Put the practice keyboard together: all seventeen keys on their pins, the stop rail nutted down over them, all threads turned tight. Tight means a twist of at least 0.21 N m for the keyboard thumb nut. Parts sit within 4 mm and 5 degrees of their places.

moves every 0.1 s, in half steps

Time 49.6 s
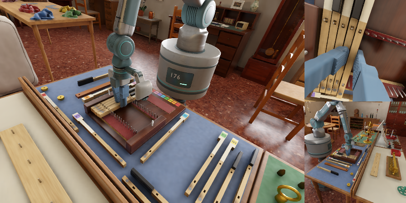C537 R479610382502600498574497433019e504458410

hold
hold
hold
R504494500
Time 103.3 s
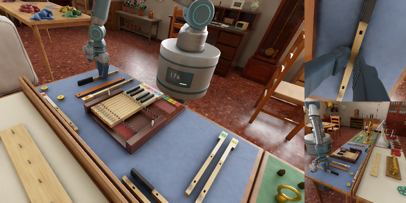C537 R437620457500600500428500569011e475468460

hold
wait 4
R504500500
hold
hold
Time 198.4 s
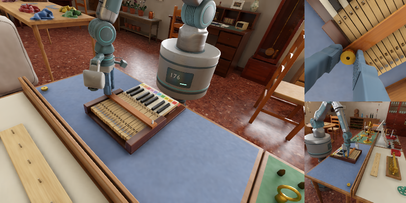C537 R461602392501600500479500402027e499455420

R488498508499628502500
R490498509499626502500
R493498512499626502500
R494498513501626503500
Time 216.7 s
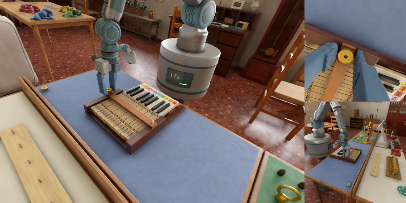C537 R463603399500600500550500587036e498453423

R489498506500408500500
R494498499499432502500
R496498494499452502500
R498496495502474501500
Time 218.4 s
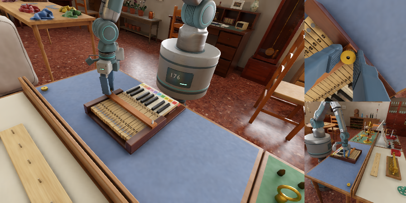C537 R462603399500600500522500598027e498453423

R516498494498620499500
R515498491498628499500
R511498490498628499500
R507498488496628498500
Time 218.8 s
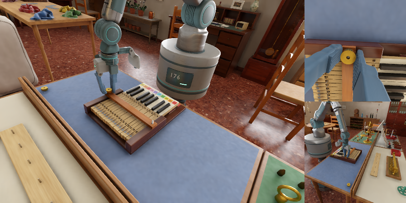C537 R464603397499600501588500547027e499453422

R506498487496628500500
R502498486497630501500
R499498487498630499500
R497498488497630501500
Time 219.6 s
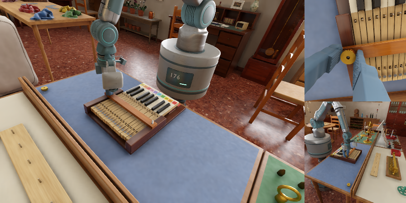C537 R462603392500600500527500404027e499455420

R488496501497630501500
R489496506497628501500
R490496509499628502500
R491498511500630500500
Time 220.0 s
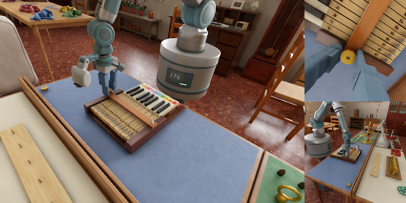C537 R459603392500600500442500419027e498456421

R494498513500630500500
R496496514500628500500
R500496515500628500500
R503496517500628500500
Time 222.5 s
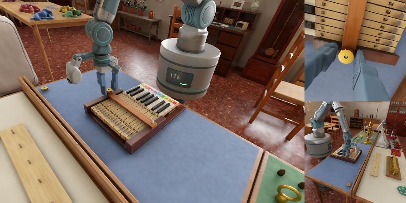C537 R458603392500600500435500424036e497456420

R518496493500378500500
R519496496500378500500
R520498500500378500500
R520498504500380500500
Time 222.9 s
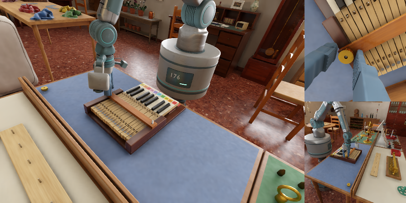C537 R461603391500600500503500400036e499455419

R520496509500380500500
R517496512500378500500
R515498515500378500500
R512498516500388500500
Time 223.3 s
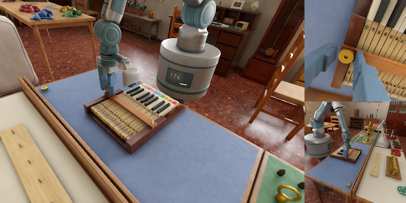C537 R465603393500600500583500445036e500454420

R507498514502404501500
R501496512502424501500
R498498510502444501500
R495498507500466500500
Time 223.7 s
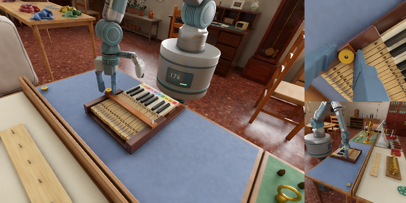C537 R465603395500600500600500498036e500453421

hold
hold
hold
R502496501500500500464
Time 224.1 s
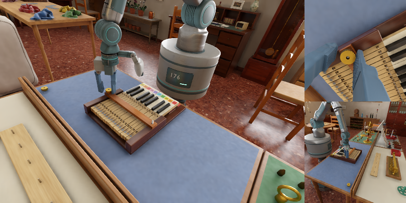C537 R464603395500600500600500504036e499453421

hold
hold
hold
hold
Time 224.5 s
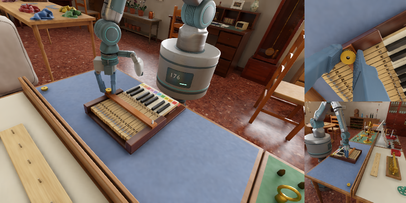C537 R464603395500600500600500504027e499453421

hold
R503498499499514502500
R502498496499540502500
R501498492500572500500
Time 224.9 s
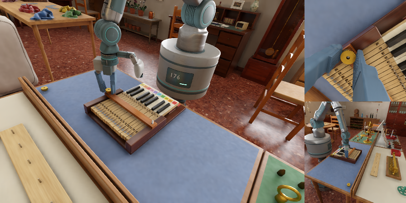C537 R464603395500600500599500487027e499453421

R499498488500600500500
R496498489500616500500
R494498489499624502500
R491498491499624502500
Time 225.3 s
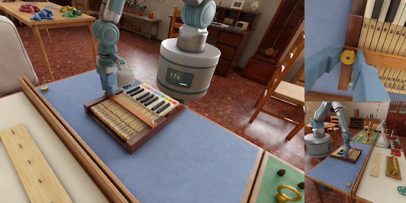C537 R463603393501600501559500419027e499454420

R489498495499624502500
R488496497499624502500
R488496501499624502500
R488496503499624502500
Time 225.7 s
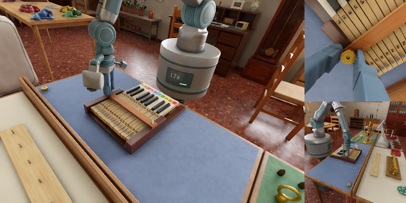C537 R460603392501600500478500403027e498455420

R490496507499624502500
R491496511499626502500
R493496512499626502500
R496496514499620502500
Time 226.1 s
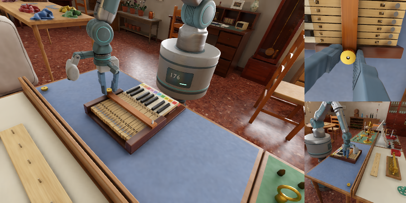C537 R458603394500600500411500454027e497456421

R498496514500608500500
R501496513500596500500
R503498512501586498500
R505496509502576501500
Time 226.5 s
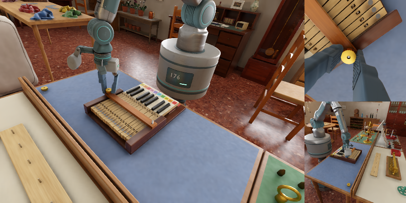C537 R458603396500600499401500517025e497455423

R503496508502568501500
R505496509500564500500
R506496507500558500500
R507496505500548500500
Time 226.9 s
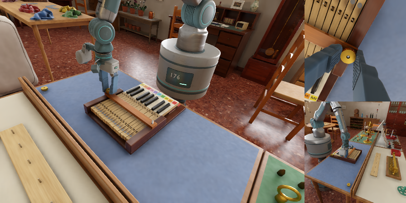C537 R458603397499600500416499555027e497455423

R505498502501538498500
R505498502499524497500
R504498502498512499500
hold
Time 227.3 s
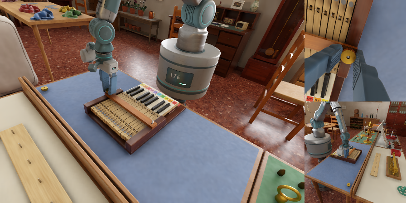C537 R458603398500600500425500566027e497455423

hold
R502498501500500500510
R502498501500500500509
hold
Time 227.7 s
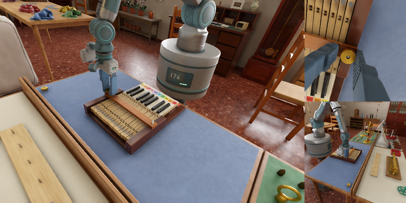C537 R458603398500600500425500566037e497455423

hold
hold
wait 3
R501486503
R498474505
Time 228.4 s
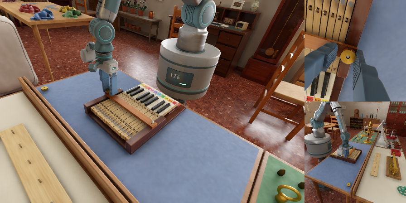C537 R458603398500600500425500566036e497454423

R496462505500498500500
R491464505500492500500
R473474506500472500500
R450488509500448500500
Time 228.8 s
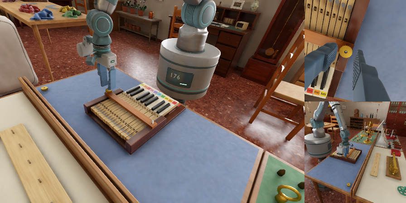C537 R456596398500600500420500560036e499451426

R424496513502422501500
R408498514502406501500
R399498516502396501500
R396498517500392500500
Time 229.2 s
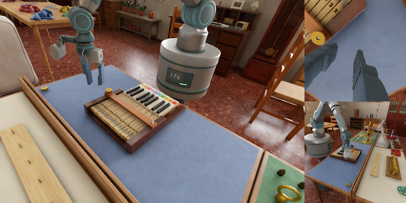C537 R438596401500600500400500504036e491457429

R394496517499390502500
R394496517499390502500
R394496517499390502500
R397498516499390502500
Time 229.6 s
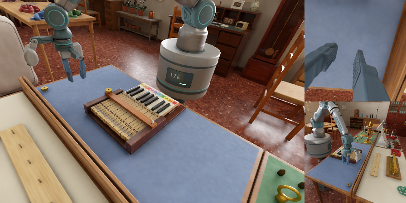C537 R417596404501600500425501434036e481467432

R397502516499392502500
R397510516499392502500
R397528516499394502500
R401548515499398502500
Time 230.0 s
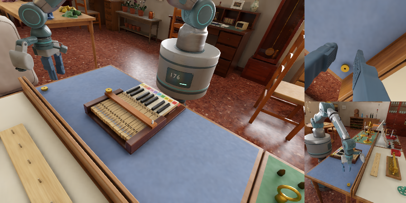C537 R395599407501600500490500400036e471484434

R413562514501408503500
R427564511501422503500
R453546508499448502500
R476524505499474502500
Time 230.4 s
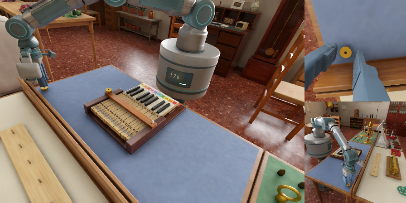C537 R380611409501600500543500410036e464510435

R493504501498490504500
hold
hold
hold
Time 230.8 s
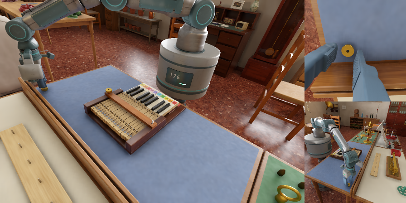C537 R379612409500600500547500412036e464511436

R502508501
R502520501
R502530501
R502528501
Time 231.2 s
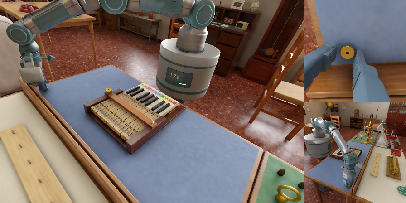C537 R379616409500600500547500412036e463515436

R503522503
R501514507
hold
hold
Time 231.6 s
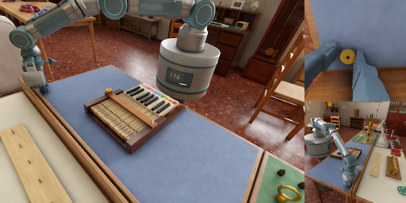C537 R378620410500600500547500412036e463519436

hold
hold
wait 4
R504496502500502500464
hold
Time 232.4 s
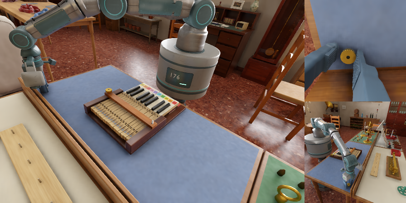C537 R378620410500600500546500411027e463519436

hold
R505496502
hold
hold
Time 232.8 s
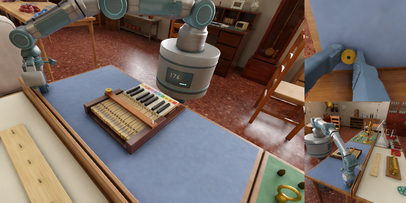C537 R378620410500600500546500411025e463519436

hold
R504486502500498500500
R507474499500496500500
R521446492500484500500
R541424486500472500500
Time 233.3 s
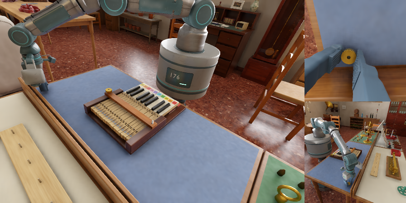C537 R379616409500600500550500413025e463513436

R563408476502454501500
R580412468502442501500
R589420461501432498500
R594430461501428498500
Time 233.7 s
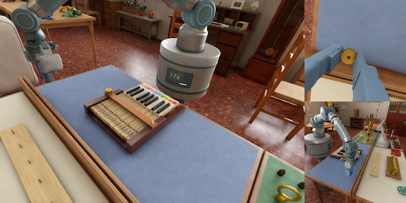C537 R393599403499600500578501438025e471485432

R602452458501422498500
R609472452501416498500
R611488451501414498500
R611494451501414498500
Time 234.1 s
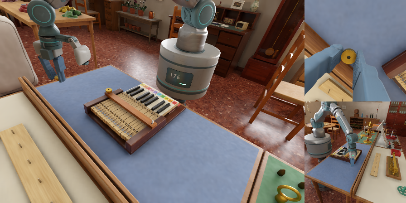C537 R414593394499600500599501490025e482469427

R611498453501414498500
R611498451501414498500
R611498451501414498500
R611496451501414498500
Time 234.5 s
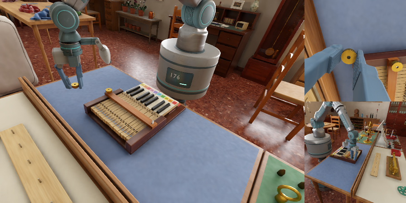C537 R436593384499600500588500548025e493460421

R611496453501412498500
R611496453500412500500
R611498453500414500500
R611498453500414500500
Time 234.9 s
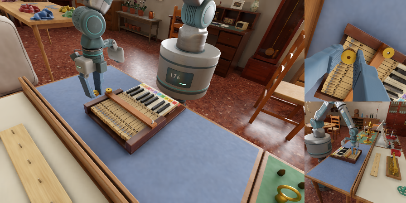C537 R458593375499600500545500590025e504454415

R610498450501414498500
R610496450501414498500
R610496450501414498500
R611498453498414499500
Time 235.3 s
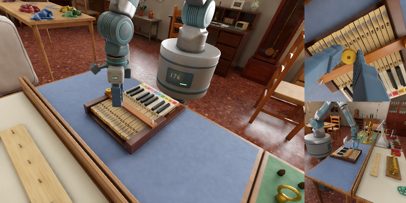C537 R477593366499600501493499600025e515451408

R611498453498414499500
R608498454498416499500
R597508458501424498500
R581520466501438498500
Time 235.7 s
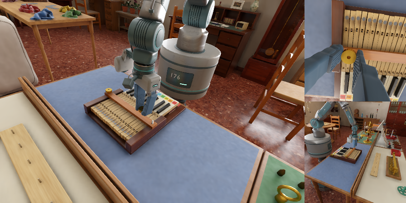C537 R501593356499600500434499575025e526449402

R552524477499460497500
R526518490498478499500
R510510498
hold
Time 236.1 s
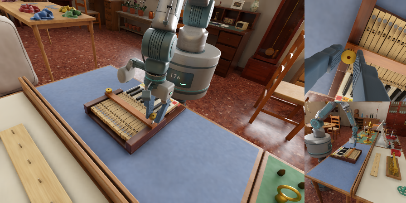C537 R508598352500600500420500560025e529452398

hold
R499496502
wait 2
R499498502
R497500503
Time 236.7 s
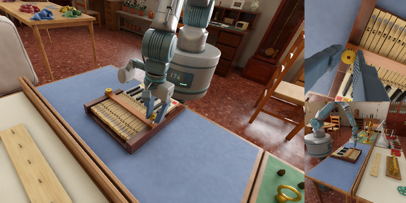C537 R508598352500600500420500560025e529452398

hold
R499498502
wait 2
R504498502
R504502502
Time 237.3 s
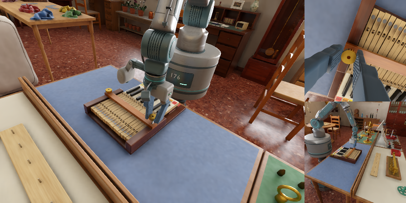C537 R507598352500600500420500560025e529452398

R503506503
R501508503
R501510503
R502512501
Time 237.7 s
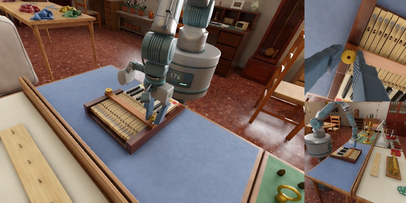C537 R508600353500600500420500560025e528453397

R502512501
R500510500
R500506500
hold
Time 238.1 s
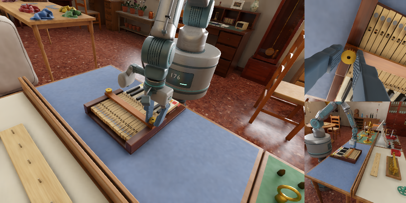C537 R508602353500600500420500560025e528455396

hold
R502498501500526500500
R505496504498558499500
R508496506498592499500
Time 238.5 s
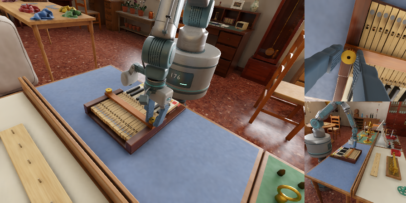C537 R508602353500600500432500573025e528455396

R511496505498614499500
R514496504498626499500
R513496501498628499500
R513496499498626499500
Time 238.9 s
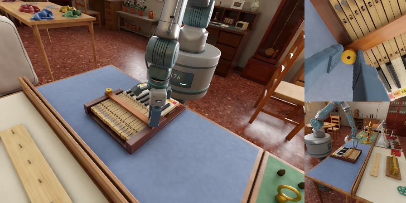C537 R510602354499600500497500600025e530454396

R513496495498626499500
R511496494498628499500
R509496491496628498500
R507496490496626498500
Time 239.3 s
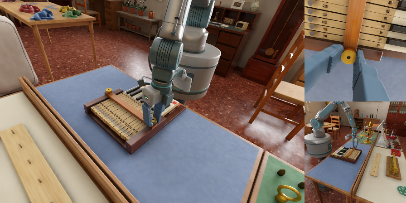C537 R513603352499600501582500557025e531454395

R503496488496626498500
R500496489496628498500
R499496488497628501500
R496496489497626501500
